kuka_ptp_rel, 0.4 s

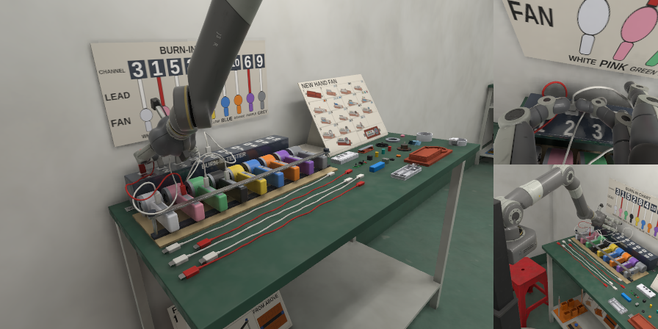R joints 7 72 5 75 48 -35 64, 900 -142 122, 77 -35 -53, -36 -93 9, 8, tips 0 -21 159, 30 95 176, 0 10 161, -30 95 176. Torso joints 904. Base. Camera 325 422 341, 45 -83 -33, -89 -45 -7

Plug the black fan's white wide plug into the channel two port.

PTP_REL {A1 -7.20, A2 -0.93, A3 -12.80, A4 -4.84, A5 28.24, A6 19.83, A7 -27.61}
GRIP(0.0)
